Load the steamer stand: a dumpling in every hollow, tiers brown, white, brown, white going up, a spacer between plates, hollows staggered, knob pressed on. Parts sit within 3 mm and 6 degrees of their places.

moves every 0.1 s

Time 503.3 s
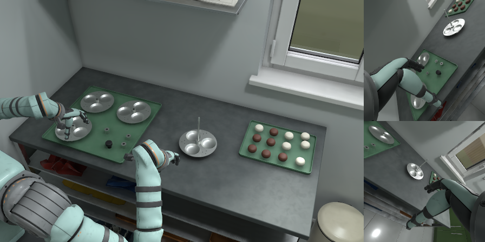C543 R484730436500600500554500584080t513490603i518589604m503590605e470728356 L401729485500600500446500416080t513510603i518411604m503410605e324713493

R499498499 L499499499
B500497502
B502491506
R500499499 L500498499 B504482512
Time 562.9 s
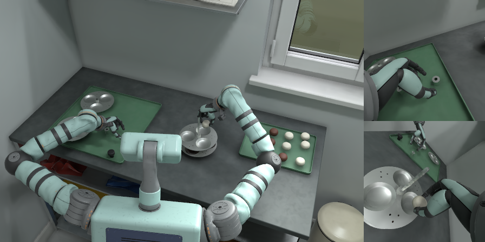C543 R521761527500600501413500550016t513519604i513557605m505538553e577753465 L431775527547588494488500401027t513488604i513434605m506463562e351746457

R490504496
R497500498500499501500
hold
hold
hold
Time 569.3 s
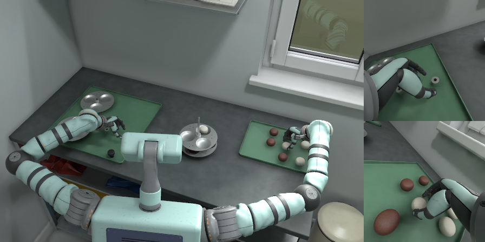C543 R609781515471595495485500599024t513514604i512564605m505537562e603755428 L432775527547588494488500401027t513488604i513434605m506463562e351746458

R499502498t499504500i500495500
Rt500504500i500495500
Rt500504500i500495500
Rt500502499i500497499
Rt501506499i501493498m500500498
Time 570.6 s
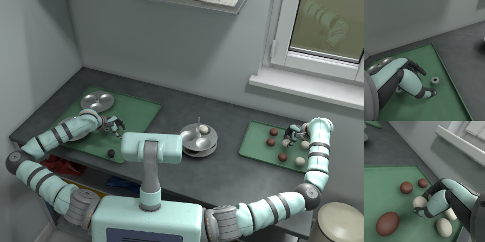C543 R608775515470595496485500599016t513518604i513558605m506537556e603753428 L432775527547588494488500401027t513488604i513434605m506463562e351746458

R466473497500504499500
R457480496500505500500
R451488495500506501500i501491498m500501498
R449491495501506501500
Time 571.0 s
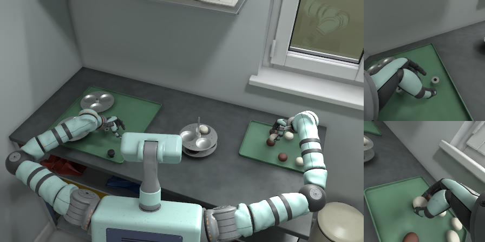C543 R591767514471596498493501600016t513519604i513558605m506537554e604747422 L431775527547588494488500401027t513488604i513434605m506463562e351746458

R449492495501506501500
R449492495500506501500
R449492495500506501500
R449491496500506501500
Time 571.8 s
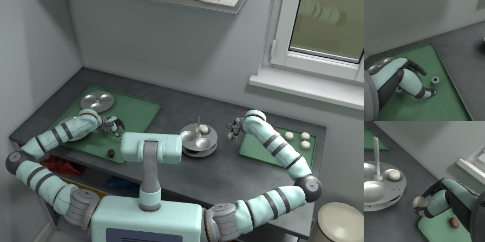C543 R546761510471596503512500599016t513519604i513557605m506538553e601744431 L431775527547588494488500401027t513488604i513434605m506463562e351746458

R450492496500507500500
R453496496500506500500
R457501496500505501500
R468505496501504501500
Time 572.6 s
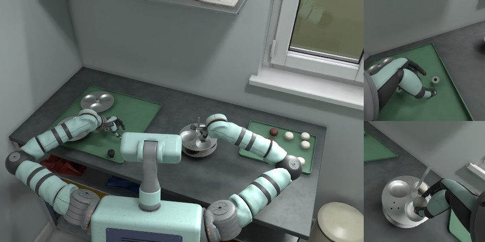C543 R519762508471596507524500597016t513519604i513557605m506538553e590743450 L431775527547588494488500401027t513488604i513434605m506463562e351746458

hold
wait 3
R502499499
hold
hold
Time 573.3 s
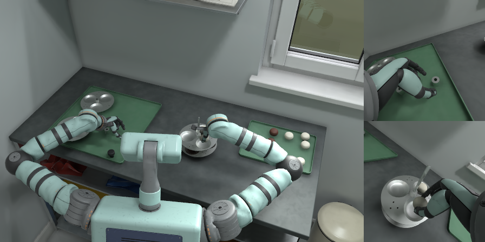C543 R520763508471596507524501597016t513519604i513557605m506538553e591743450 L431775527547588494488500401027t513488604i513434605m506463562e351746458

hold
R499503499t501507499i500493498
R499508499t501506499
R499510498i500494499m500500501
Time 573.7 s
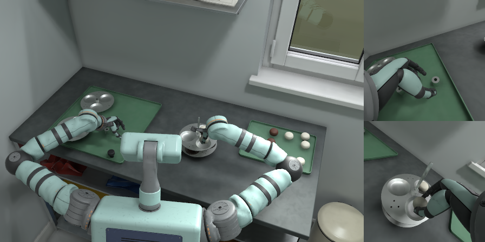C543 R519765508471596507524501597016t513519604i512557605m506538553e591744450 L431775527547588494488500401027t513488604i513434605m506463562e351746458

R499509498501500500500t501505499i501495499
R500507499m500499501
R500504499m500499501
hold
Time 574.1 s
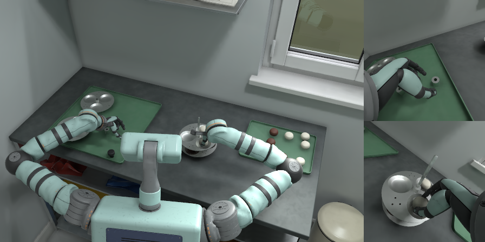C543 R519769508471596507524500597016t513518604i513557605m506537554e591746450 L431775527547588494488500401027t513488604i513434605m506463562e351746458

Ri501495499m500500501
hold
hold
R500499499t500503500i500498500
Rt500501500i499500500
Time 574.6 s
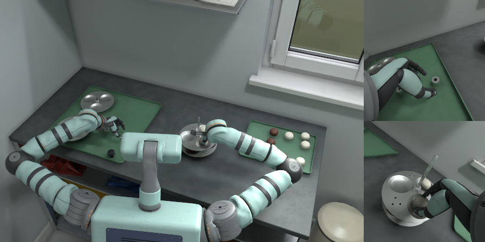C543 R519769508471596507524500597017t513518604i513558605m506537555e591746450 L431775527547588494488500401027t513488604i513434605m506463562e351746458

R500498499t500499500i500501500
R500496499t500498500i500501500
R500490499t500497500i500502500
R501483499t500497500i500503500
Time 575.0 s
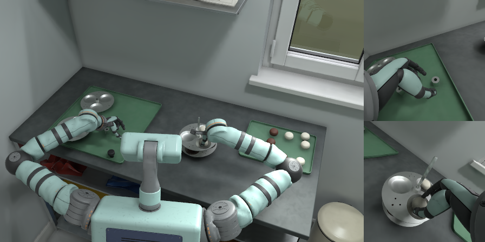C543 R519767508471596507524500597019t513516604i512560605m506537555e591745450 L431775527547588494488500401027t513488604i513434605m506463562e351746458

R505478499t500492500i500509500m500499503
R512478501500498499500t500490500i500512500m500499505
R527487505500494495500t500493500m500500505
R541497509501491492500t500496500m500500504
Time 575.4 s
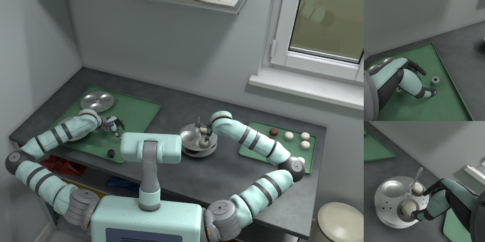C543 R525760509474596506520499598033t513507604i512571606m506536559e593742446 L431775527547588494488500401027t513488604i513434605m506463562e351746458

R548504510502489491500m500500503
R550506510502489491500
R550506510501489490500e510512483
R550507510501488490500
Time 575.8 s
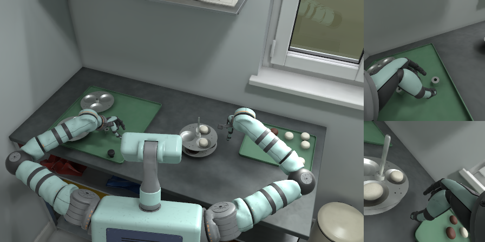C543 R547762515487599505503495600036t513506604i512572605m506536562e599746436 L431775527547588494488500401027t513488604i513434605m506463562e351746458

R550508510502488490500
R551506510502488490500
R550506510501488489500
R550507510502488489500
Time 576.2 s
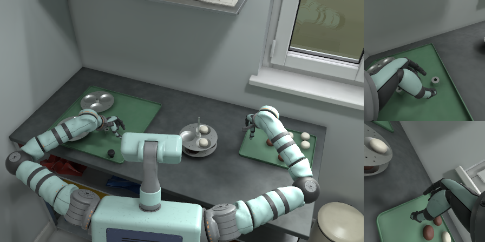C543 R570766520500600506483494598036t513506604i512572605m506536562e602749431 L431774527547588494488500401027t513488604i513434605m506463562e351746458

R549508510502488490500
R550507510501488490500
R550507509501489489500
R548507509502489489500
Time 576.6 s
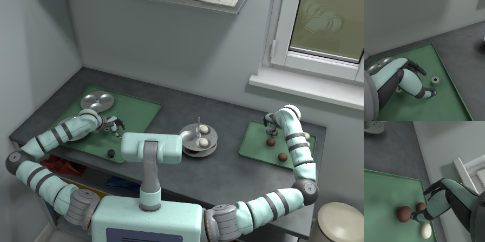C543 R593770525513599509465496594036t513506604i512572605m506536562e602753432 L431775527547588494488500401027t513488604i513434605m506463562e351746458

R546506509502489490500
R542506509501489491500
R533505507501492492500
R522502505501495494500
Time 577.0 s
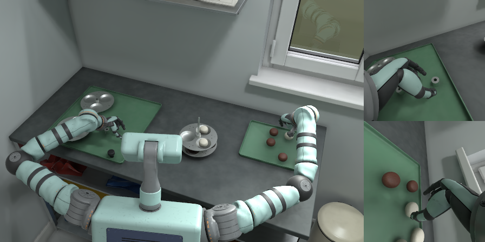C543 R612773530523596514451499587036t513506604i512572605m506536562e599755438 L432775527547588494488500401027t513488604i513434605m506463562e351746458

R510499502500497496500
R502498499500499498500
R499498499
hold
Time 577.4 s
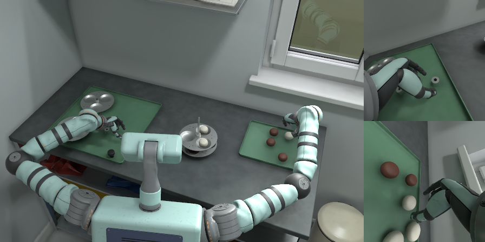C543 R615773531526595515449500586036t513506604i512572605m506536562e598755440 L431775527547588494488500401027t513488604i513434605m506463562e351746458

hold
hold
hold
R498498498
hold
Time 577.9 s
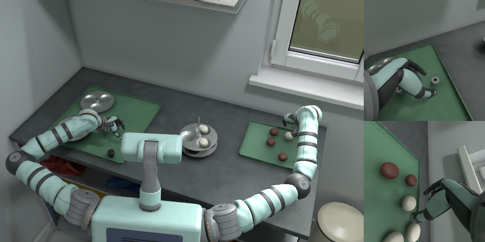C543 R615774531526595515449500586036t513506604i512572605m506536562e598755440 L431775527547588494488500401027t513488604i513434605m506463562e351746458

R498498498
hold
hold
R499504498t500503500i501498500
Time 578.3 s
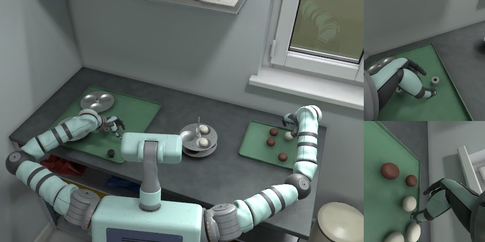C543 R615774531526595515449500586036t513506604i512572605m506536562e598756440 L431775527547588494488500401027t513488604i513434605m506463562e351746458

R498510498t500505500i501496500
R498512498t500505500i500496500
R499513498t500505500i500495500
R499510498t500504500i500495500
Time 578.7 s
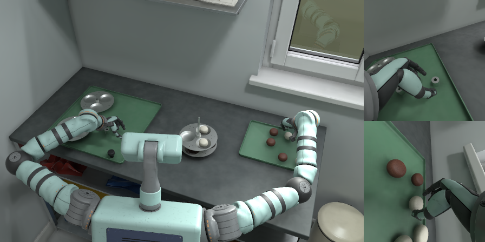C543 R614780530526595515449500586027t513512604i513567605m506536562e599758438 L432775527547588494488500401027t513488604i513434605m506463562e351746458

R499506498t500504500i500495500
R499503499t500504500i500495500
Rt500504500i500495500
Rt500504500i500495500
R500498498t499500500i500499500
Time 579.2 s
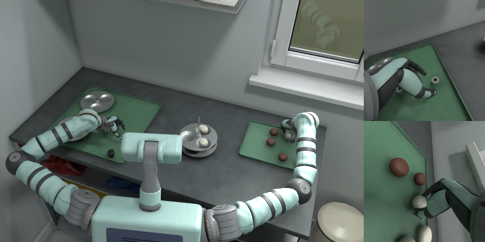C543 R614781530526595515449500586021t513515605i513561606m506536562e599759437 L431775527547588494488500401027t513488604i513434605m506463562e351746458

Rt500504499i500495499
Rt500508499i501491498m500500497
hold
R499498499t501509498i501491498
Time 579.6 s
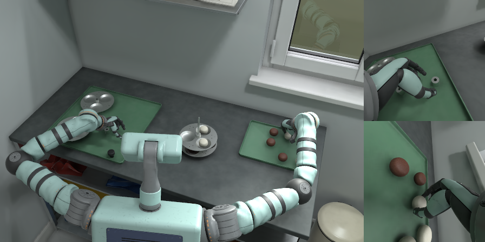C543 R614781530526595515449500586019t513517604i513559605m506536559e599759437 L432775527547588494488500401027t513488604i513434605m506463562e351746458

R499496499m500500497
R499493499t501509499
R498483499t500508499m500500497
R493474499
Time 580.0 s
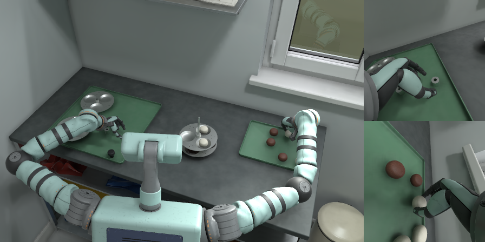C543 R614777530526595515449500586017t513518604i513559605m506536556e599758438 L432775527547588494488500401027t513488604i513434605m506463562e351746458

R480472500500503500500m500500497
R466473501500506500500
R456480502500507500500
R451487503500508500500
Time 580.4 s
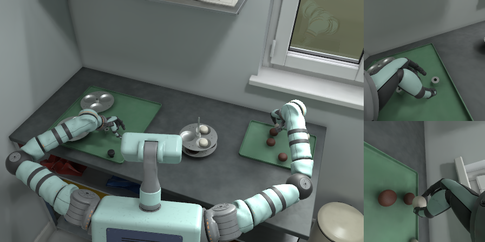C543 R598768531527595512457501590016t513518604i513558605m506536554e599753438 L431775527547588494488500401027t513488604i513434605m506463562e351746458

R449491503500509501500t501508499i501492499m500501499
R449491503501509501500
R449491503501509501500
R449491503500509501500
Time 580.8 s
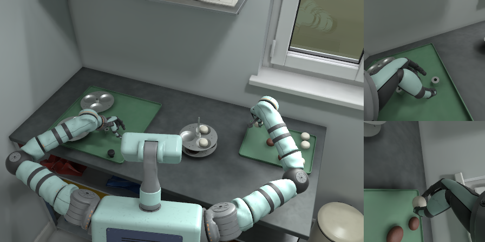C543 R576764532529595509470500595016t513519604i513558605m506537553e596751443 L431775527547588494488500401027t513488604i513434605m506463562e351746458

R449491503500509501500
R449491503500509501500t500509498i501492498
R449490503500509501500
R449490503500509500500
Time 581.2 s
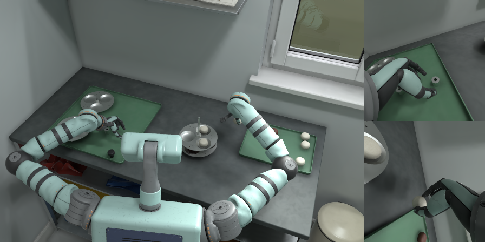C543 R553761534529595505484500599016t513519604i513558605m506537553e588748454 L431775527547588494488500401027t513488604i513434605m506463562e351746458

R450491503500509500500
R450491503500509501500
R450491502500509501500
R449491501500509501500
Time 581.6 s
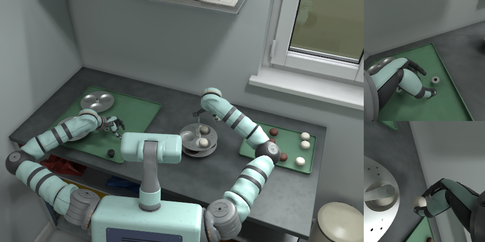C543 R531758535530595500498500600015t513519604i513558605m506537553e574742466 L431775527547588494488500401027t513488604i513434605m506463562e351746458

R450491498501509500500
R451492494501510500500
R454493484500510501500
R459495474500509501500
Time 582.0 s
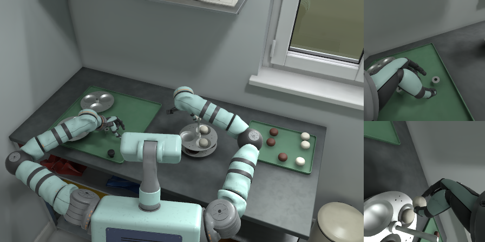C543 R509755530530595496513500599015t513519604i513558605m506537553e559733472 L431775527547588494488500401027t513488604i513434605m506463562e351746458

R469501468500508501500
R479509468500508501500
R492515478500506500500
R501517490500504500500
